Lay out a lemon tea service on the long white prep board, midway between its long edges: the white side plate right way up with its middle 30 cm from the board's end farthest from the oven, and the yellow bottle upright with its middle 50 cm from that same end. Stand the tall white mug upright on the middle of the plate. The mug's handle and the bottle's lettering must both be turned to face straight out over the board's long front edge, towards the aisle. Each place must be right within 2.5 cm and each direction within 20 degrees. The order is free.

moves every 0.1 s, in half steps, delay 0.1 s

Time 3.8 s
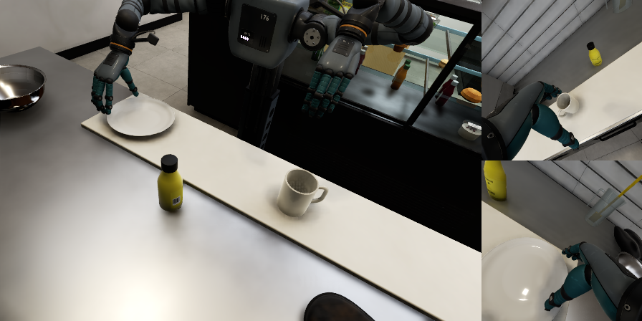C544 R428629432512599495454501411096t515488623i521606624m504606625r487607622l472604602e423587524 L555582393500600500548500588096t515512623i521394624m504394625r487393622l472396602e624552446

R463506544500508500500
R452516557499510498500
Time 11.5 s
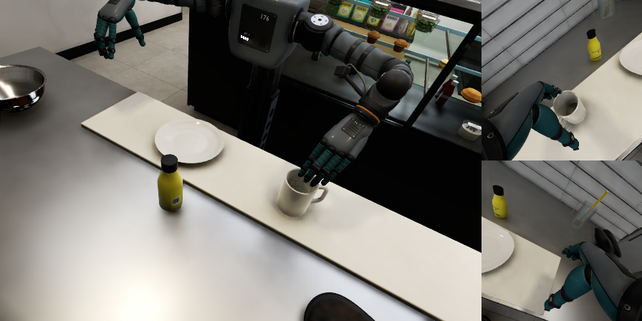C544 R431595447513599493448501415096t515487623i521606624m504606625r487607622l472604602e422577530 L558611367488599508568502573096t515512623i521394624m504394625r487393622l472396602e617579432

L479502487492512491500e475490477
L484500488492510491500e477490481
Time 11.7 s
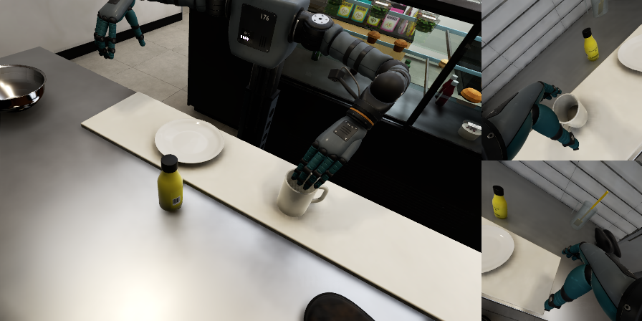C544 R431594447513599493448501415096t515487623i521606624m504606625r487607622l472604602e422576531 L556611365491599506571502570096t515512623i521394624m504394625r487393622l472396602e616578431

L485498490493510492500e482488485
L489498493494508494500e486488487
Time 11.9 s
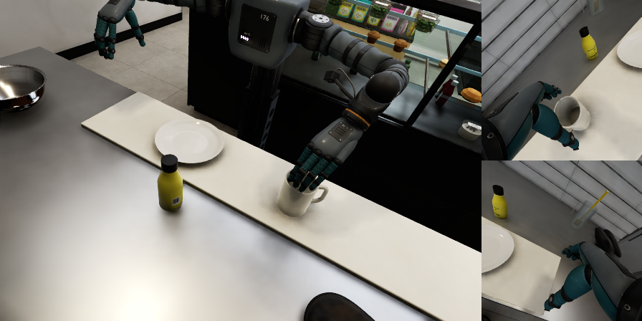C544 R431594447513599493448501415096t515487623i521606624m504606625r487607622l472604602e422576531 L554611363496600504575500566096t515512623i521394624m504394625r487393622l472396602e613576428

L493496495494506494500e488492491
L496496498495504496500e488498491
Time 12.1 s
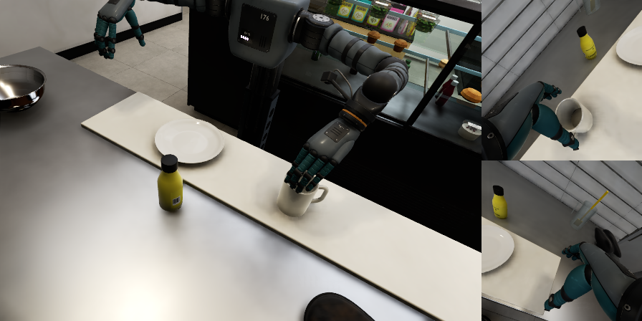C544 R431595447513599493448501415096t515487623i521606624m504606625r487607622l472604602e422577531 L553611362498600502576500565096t515512623i521394624m504394625r487393622l472396602e612575428

hold
hold
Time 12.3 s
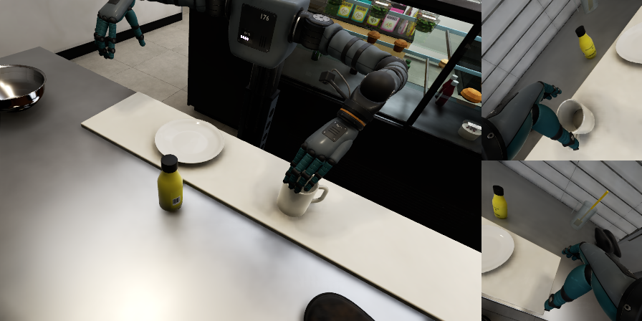C544 R431595447513599493448501415096t515487623i521606624m504606625r487607622l472604602e422577531 L553611361500600500577500563096t515512623i521394624m504394625r487393622l472396602e611575427

L499500503
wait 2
L500498504
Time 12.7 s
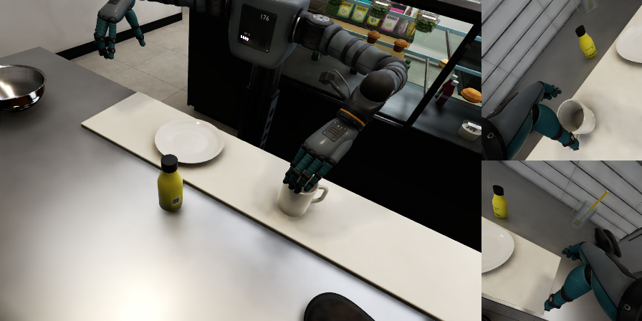C544 R431595448513599493448501415096t515487623i521606624m504606625r487607622l472604602e422577531 L552611361500600500577500563096t515512623i521394624m504394625r487393622l472396602e611575427

hold
L500498504
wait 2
L501518502
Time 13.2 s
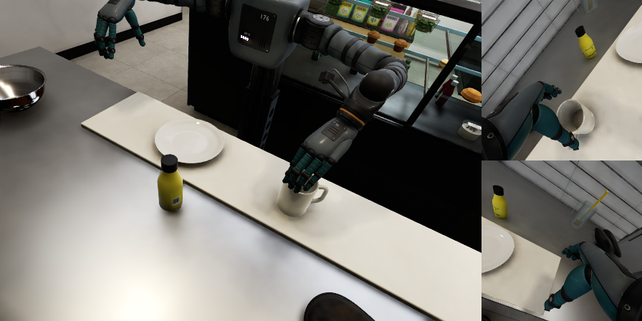C544 R431595448513599493448501415096t515487623i521606624m504606625r487607622l472604602e422577531 L552611362500600500577500563096t515512623i521394624m504394625r487393622l472396602e611575427

L501536502
L502542503
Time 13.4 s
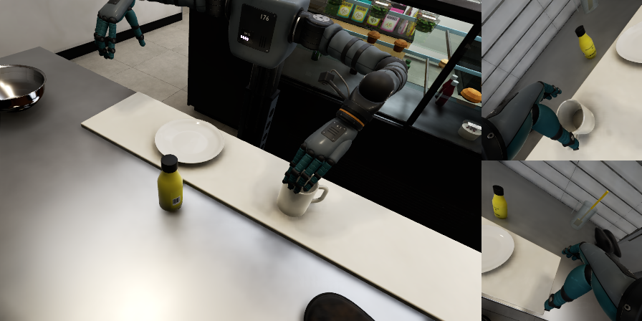C544 R431595448513599493448501415096t515487623i521606624m504606625r487607622l472604602e422577531 L552614361500600500577500563096t515512623i521394624m504394625r487393622l472396602e612576428

L502540503
L499538503
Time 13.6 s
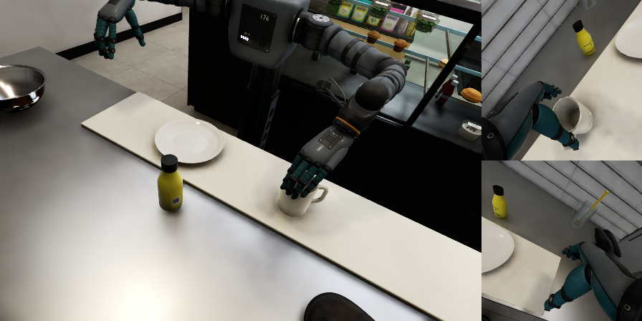C544 R431595447513599493448501415096t515487623i521606624m504606625r487607622l472604602e422577531 L552617361500600500577500563096t515512623i521394624m504394625r487393622l472396602e612577428

L499532503
L499518503
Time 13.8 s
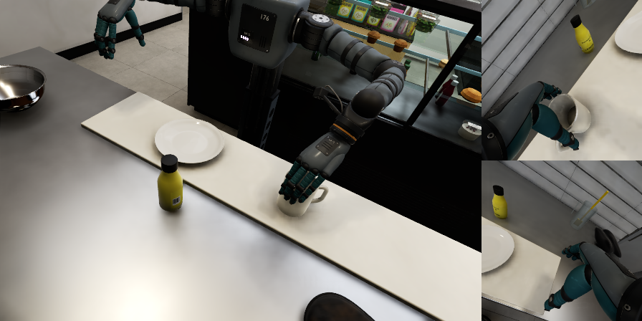C544 R431595447513599493448501415096t515487623i521606624m504606625r487607622l472604602e422577531 L553622361500600500577500563096t515512623i521394624m504394625r487393622l472396602e612578428

hold
hold
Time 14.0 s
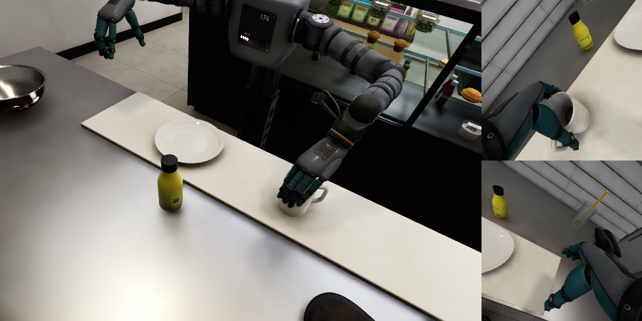C544 R431595447513599493448501415096t515487623i521606624m504606625r487607622l472604602e422577531 L552624361500600500577500563096t515512623i521394624m504394625r487393622l472396602e612579428

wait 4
L502498503
hold
hold
hold
Lt500495501m500506500r500506500l500504502
Lt500489501m500511500r500511500l500508504
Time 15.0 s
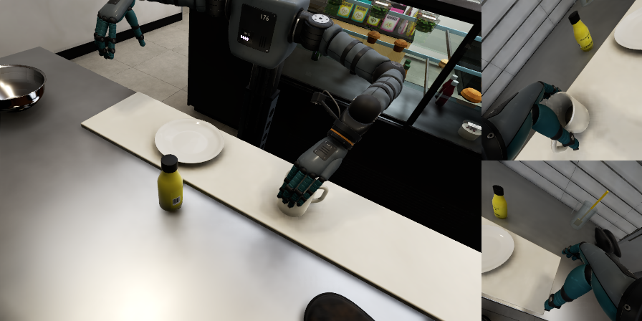C544 R431595447513599493448501415096t515487623i521606624m504606625r487607622l472604602e422577531 L553624361500600500577500563096t515512623i521394624m504394625r487393622l472396602e612579428

Lt500489501m500512500r500512500
Lt500487500m500512500r500512500l500505502
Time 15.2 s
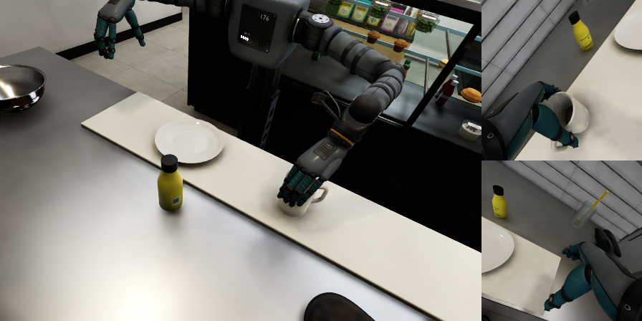C544 R431595448513599493448501415096t515487623i521606624m504606625r487607622l472604602e422577531 L553624361500600500577500563095t515507624i521394624m504400625r488399622l472400604e612579428

Lt500488500m500512500r500512500l501506503
Lt500494501i500505502m500501500r500498500l501500500
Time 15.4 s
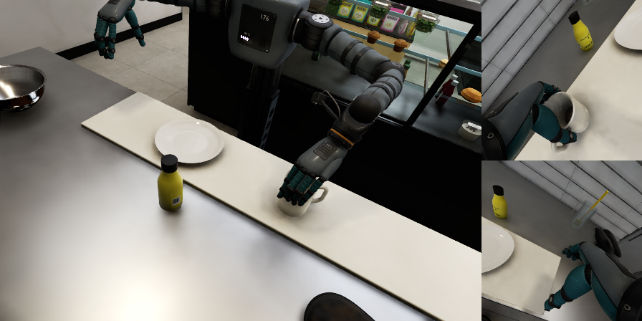C544 R431595448513599493448501415096t515487623i521606624m504606625r487607622l472604602e422577531 L553624361500600500577500563084t515499624i521394624m504406625r488407622l472404606e612579428

Lt500481501i500512504m500504500l500499500
Lt501466497i499519504m500508499
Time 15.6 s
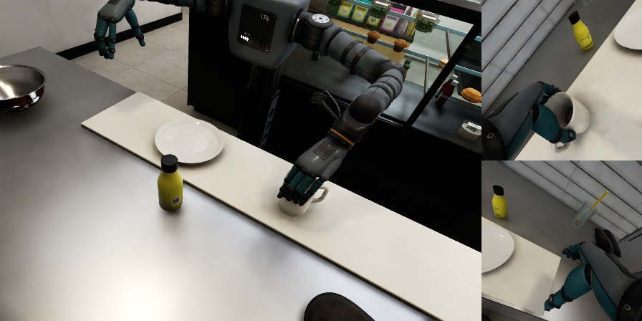C544 R431595448513599493448501415096t515487623i521606624m504606625r487607622l472604602e422577531 L553624362500600500577500563081t515497625i521396625m504407625r487409622l473405607e612579428

Lt502463496i499518504m500510500
Lt502462494i499518503m500512499r500501500l500501501
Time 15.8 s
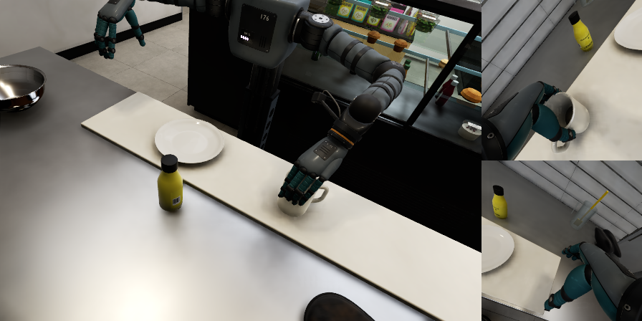C544 R431595448513599493448501415096t515487623i521606624m504606625r487607622l472604602e422577531 L553624362500600500577500563078t515496625i521398626m504408625r487405622l472404607e612579428

hold
Lm501512499
Lm501513499
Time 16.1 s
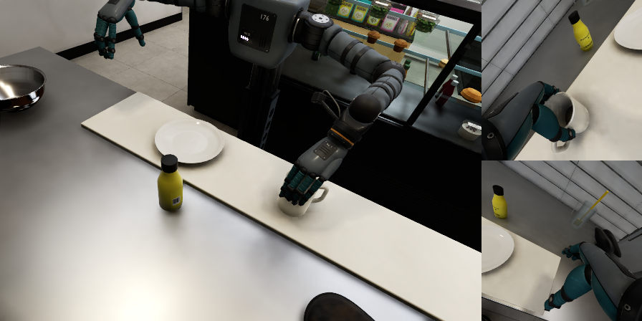C544 R431595448513599493448501415096t515487623i521606624m504606625r487607622l472604602e422577531 L553624362500600500577500563075t515495625i521402626m504407625r488406622l472405607e612579428

L498484504
L496456505500498500500
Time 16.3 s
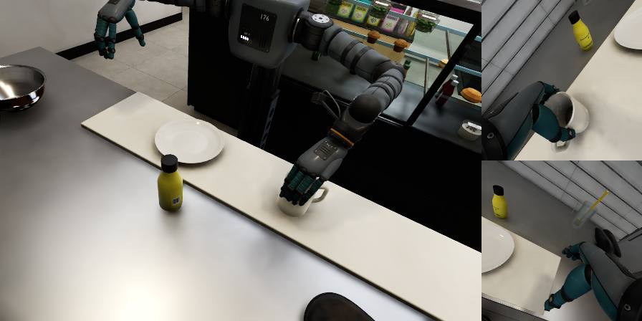C544 R431595448513599493448501415096t515487623i521606624m504606625r487607622l472604602e422577531 L553624362500600500577499563075t515495625i521402626m504407625r488406622l472405607e612579428

L475442517498490501500
L441450541498476501500e491480492
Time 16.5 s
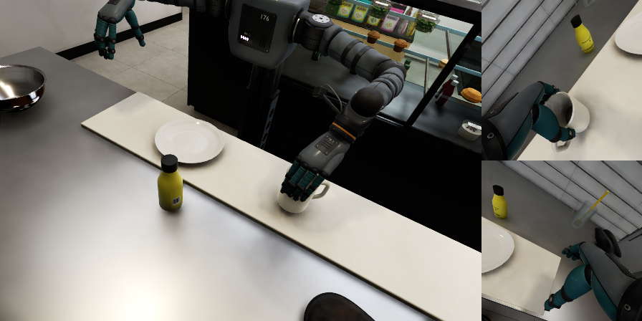C544 R431595447513599494448501415096t515487623i521606624m504606625r487607622l472604602e422577531 L552619362500600500576500565075t515495625i521402626m504407625r488406622l472405607e612578428

L413470561500464500500e481484483
L401486568500458500500e459490473
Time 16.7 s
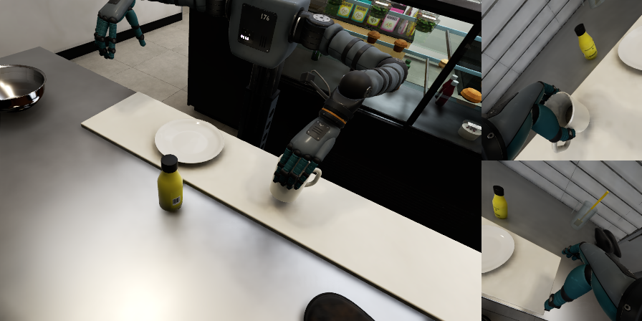C544 R432594447512599493448501415096t515487623i521606624m504606625r487607622l472604602e422576531 L544614367500600500569500573075t515495625i521402626m504407625r487406622l472405607e612576428

L397496570500454500500e440494463
L396496571501454502500e421494458
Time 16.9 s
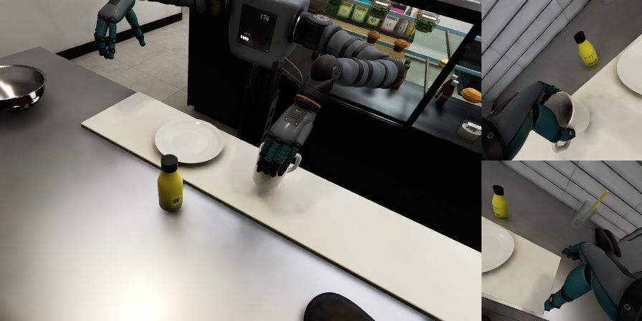C544 R431595448513599493447501415096t515487623i521606624m504606625r487607622l472604602e422577531 L532614374501600500556500583075t515495625i521402626m504407625r487406622l472405607e608575425

L396496571501456502500i499513503e394490457
Re499496498 L397498570500456500500
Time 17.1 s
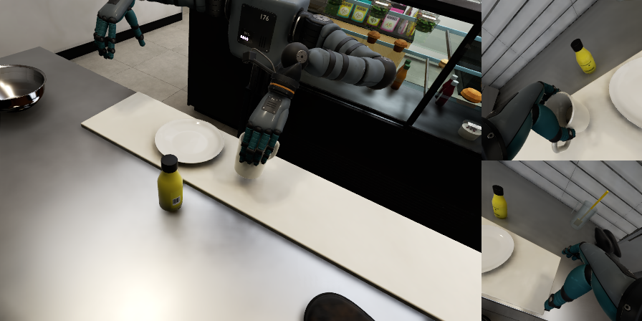C544 R431595447513599493448501415096t515487623i521606624m504606625r487607622l472604602e422577531 L521614382500600500541500591075t515495625i521402626m504407625r487406622l472405607e600574420

L397496570500454500500
L397498570501454502500
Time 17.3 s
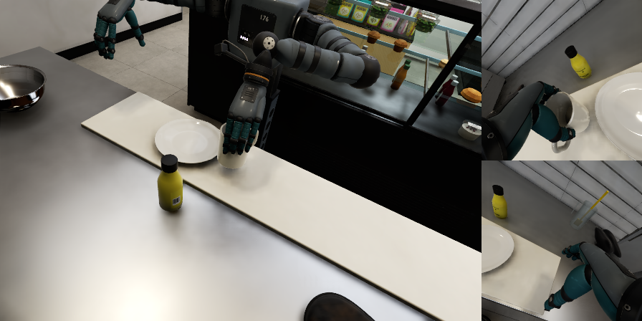C544 R431595447512599493447501415096t515487623i521606624m504606625r487607622l472604602e422576531 L509614389501600500525500597077t515495625i521398626m504407625r487406622l472405607e587572416

L400498571501456502500
L400500571500458500500e349476527
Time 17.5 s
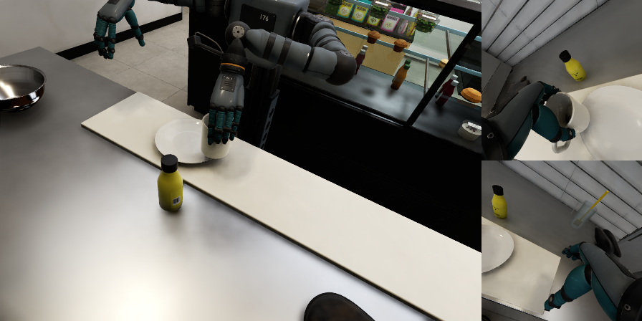C544 R431595448513599493447501415096t515487623i521606624m504606625r487607622l472604602e422576531 L497614397500600500507500600077t515495625i521398626m504407625r488406622l472405607e571572414

L417510559500466500500e378466536
L448526539501478502500e422488529
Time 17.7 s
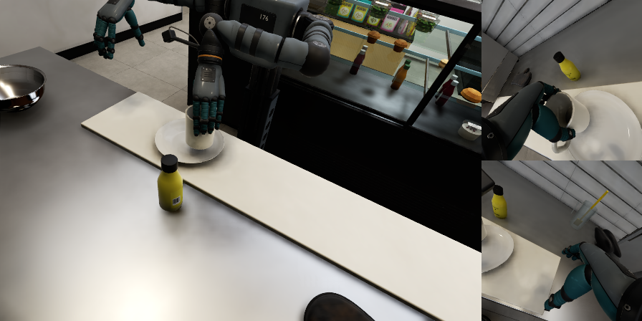C544 R431595448513599493448501415096t515487623i521606624m504606625r487607622l472604602e422576531 L486614404501600500492500600077t515495625i521398626m504407625r488406622l472405607e554570416

L479528519501488502500e461508516
L497514506e485506506
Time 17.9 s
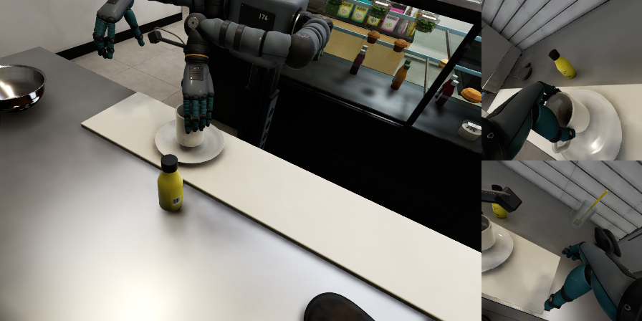C544 R431595448513599493447501415096t515487623i521606624m504606625r487607622l472604602e422576531 L481618407500600500484500599077t515495625i521398626m504407625r488406622l472405607e545568420

hold
hold
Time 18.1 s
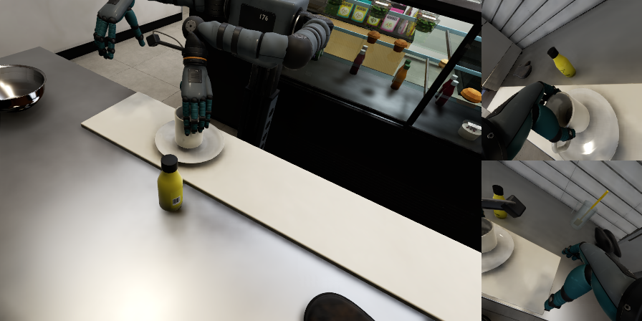C544 R431595448513599493448501415096t515487623i521606624m504606625r487607622l472604602e422576531 L481619407500600500483500599077t515495625i521398626m504407625r488406622l472405607e543568420

hold
L501506502500500500500
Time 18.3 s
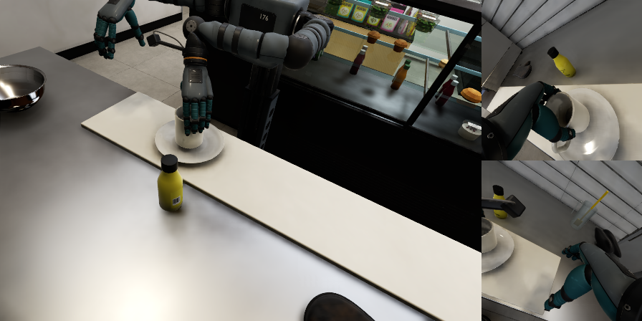C544 R431595448513599493448501415096t515487623i521606624m504606625r487607622l472604602e422576531 L481619407500600500484500599077t515495625i521398626m504407625r488406622l472405607e544568420

L501516502
L504518502
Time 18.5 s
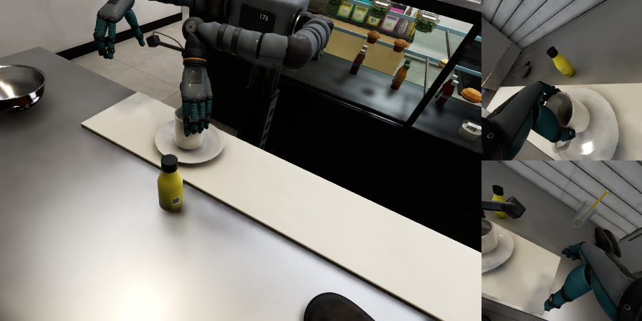C544 R431595448513599493448501415096t515487623i521606624m504606625r487607622l472604602e422576531 L481620408500600500483500599077t515495625i521398626m504407625r488406622l472405607e543569420

L504512502
hold
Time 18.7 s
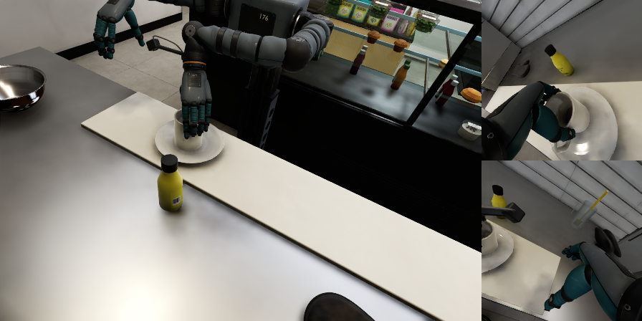C544 R431595448513599493447501415096t515487623i521606624m504606625r487607622l472604602e422576531 L480622408500600500484500599077t515495625i521398626m504407625r488406622l472405607e543570420

hold
L503502501t501473498i499513503m501510500
L503500501t500491500i500504501m500503500
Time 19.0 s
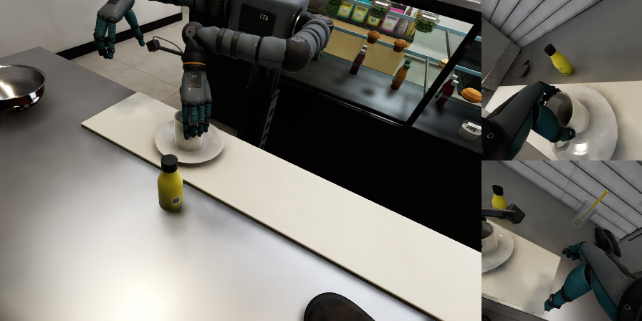C544 R431595448513599493448501415096t515487623i521606624m504606625r487607622l472604602e422576531 L480622408500600500483500599077t515495625i521398626m504407625r488406622l472405607e543570420

Lt500501500i500499500m500499500r500499500
L504498502t500501500r500498500l500499499
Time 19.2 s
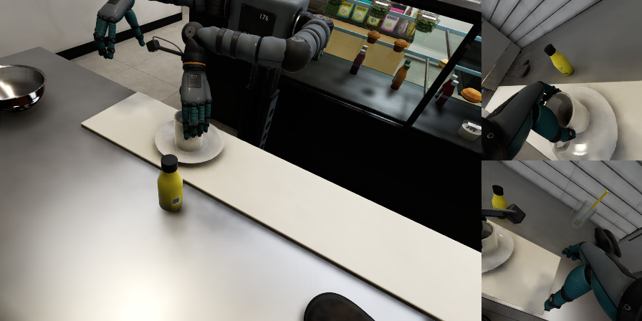C544 R431595448513599493448501415096t515487623i521606624m504606625r487607622l472604602e422576531 L480622408500600500483500599080t515497625i522397625m504407625r488406622l472405607e543571420

Lt501500500i500499500m500498500r500497500l500498499
Lt501500500m500497500r500497500
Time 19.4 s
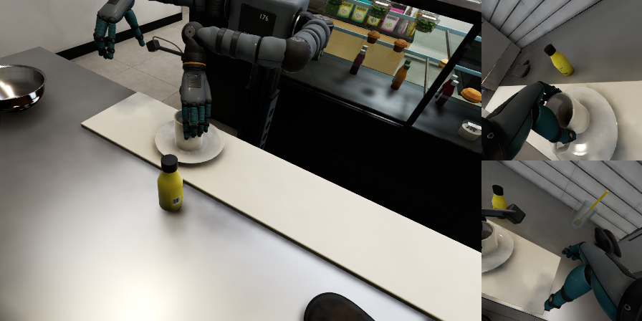C544 R431595448513599493448501415096t515487623i521606624m504606625r487607622l472604602e422576531 L480622408500600500484500599082t515499625i522397625m504406625r487405622l472405607e543570420

Lt500505500i500499500m500494500r500495500l500496499
L504498500t500516498i499499500m500489500r500490500l500492496
Lt500514498i499498499r500491500l500492496
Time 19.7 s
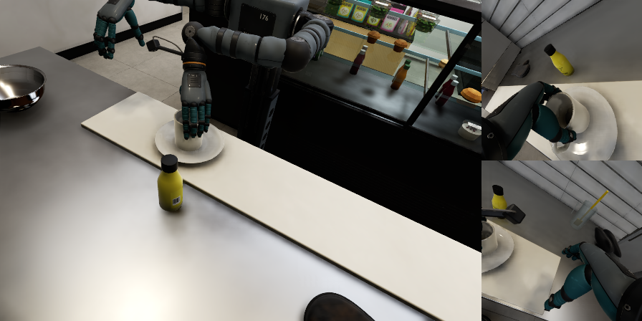C544 R431595448513599493448501415096t515487623i521606624m504606625r487607622l472604602e422576531 L480622408500600500484500599085t516500625i522396625m504403625r487402622l472402606e543570420

Lt500508499
L504500500l500498499
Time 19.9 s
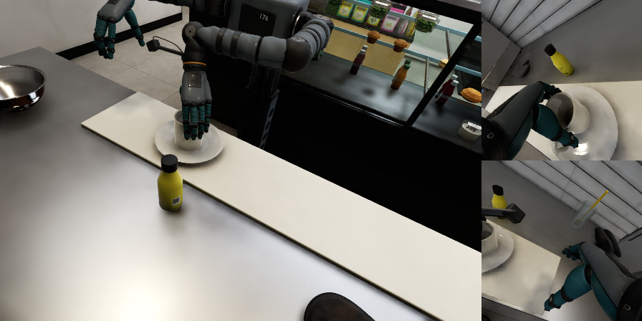C544 R431595448513599493448501415096t515487623i521606624m504606625r487607622l472604602e422576531 L481622408500600500484500599096t515512623i521396625m504395626r487395622l472397603e543570420

L506500499t500499500
hold
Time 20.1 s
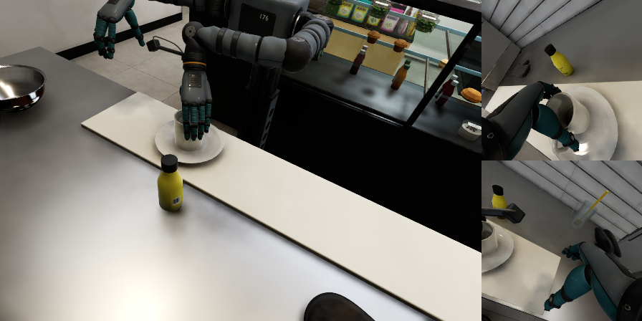C544 R431595448513599493448501415096t515487623i521606624m504606625r487607622l472604602e422576531 L481622408500600500483500599096t515513622i521394624m504394626r487393622l472395602e543570420

hold
hold
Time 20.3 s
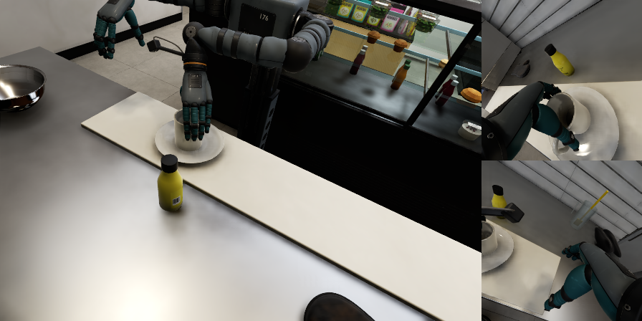C544 R431595448513599493448501415096t515487623i521606624m504606625r487607622l472604602e422576531 L481622407500600500483500599096t516513622i521394624m504394625r487393622l472395602e543570420

hold
Lt499499501
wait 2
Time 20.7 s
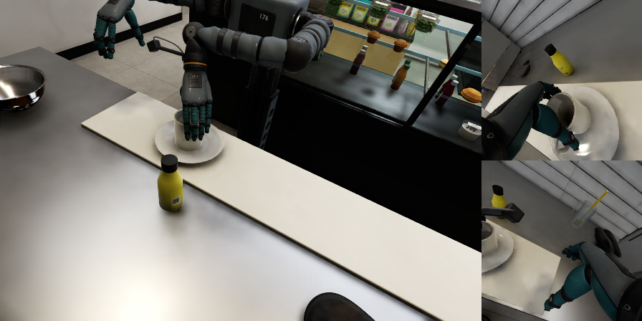C544 R431595448513599493448501415096t515487623i521606624m504606625r487607622l472604602e422576531 L481622407500600500483500599096t515512623i521394624m504394625r487393622l472395602e543570420

L504470502t500492501i500511502m500505500r500506500l500504503
L502440499t500487501i500516502m500511500r500511500l500509505e499460505
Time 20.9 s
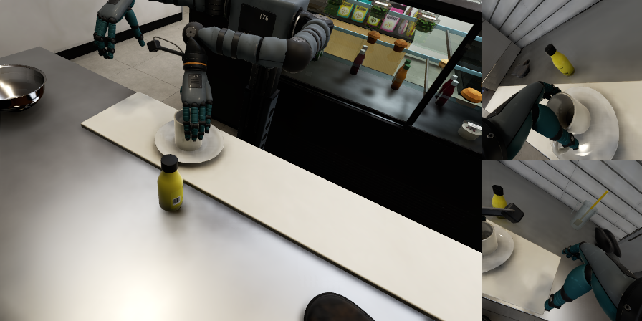C544 R431595448513599493448501415096t515487623i521606624m504606625r487607622l472604602e422576531 L481622407500600500483500599096t515511623i521394624m504394625r487393622l472395602e543570420

L500426484499502503500t500485501i500515501m500511500r500511500e504442507
L501424465500504504500t500489500i500509500m500511500r500511500l501507503e514452504
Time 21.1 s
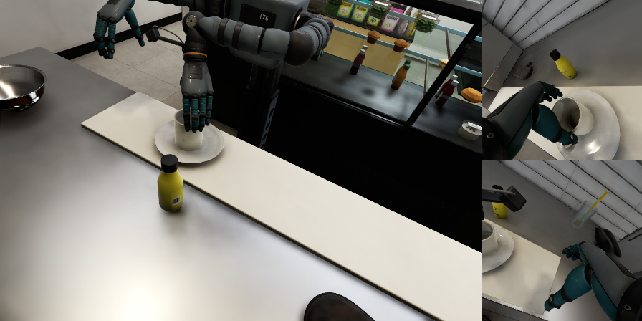C544 R431595448513599493448501415096t515487623i521606624m504606625r487607622l472604602e422576531 L481614407500600500484500599082t515501624i521407626m504402625r487402622l472401605e544566420

L500436431501508509500t500495500i500503500m500510500r500510500l501508503e521474497
L496454401498512513500t500497500i500502500m500505500r500504500l500503501e524490493
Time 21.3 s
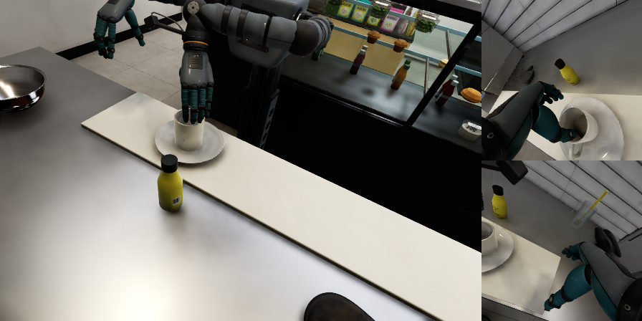C544 R431595448513599493448501415096t515487623i521606624m504606625r487607622l472604602e422576531 L480604399497600500487499599068t515494624i521412626m504410625r487410622l473407608e547559420

L494470386497514515500t500498500i501500500m500499500r500503500l500503501e516508491
L493482384499514514500t500493500i500502500m500499500l500502501
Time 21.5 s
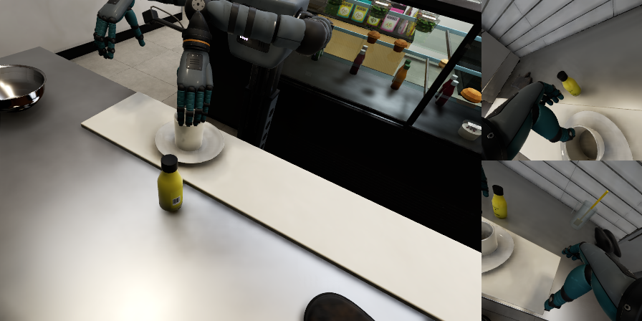C544 R431595448513599493448501415096t515487623i521606624m504606625r487607622l472604602e422576531 L479601389493600500491499600066t515494624i521413626m504412625r487411622l472408608e548559420

L494494386499514514500t500499500i500501500m500502500
L495502390497514515500t500497500i500501500
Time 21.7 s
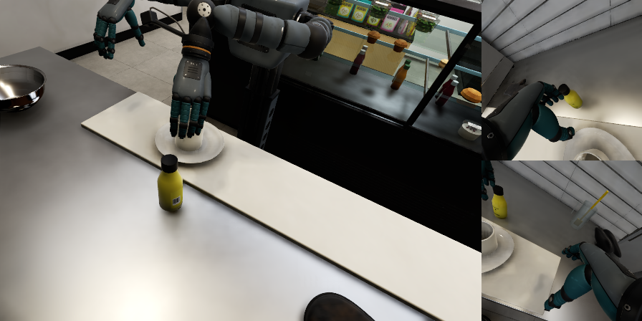C544 R431595448513599493448501415096t515487623i521606624m504606625r487607622l472604602e422576531 L478600376488599501496498600063t515490624i521413626m504410626r487413622l472410609e549561419

L497506407496512514500t500503500
L499508429498508508500
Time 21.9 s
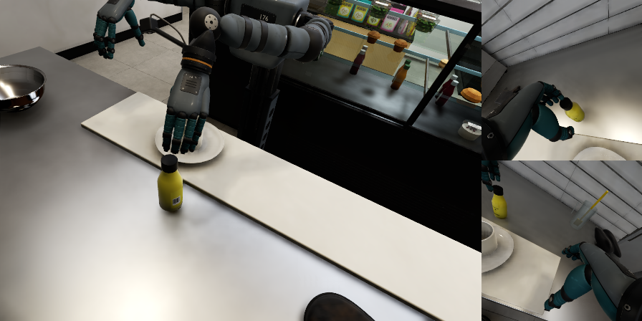C544 R431595448513599493448501415096t515487623i521606624m504606625r487607622l472604602e422576531 L477600364483598502502499600062t515490624i521414626m504413626r487413622l472411609e548563419

L500506463499504505500
hold
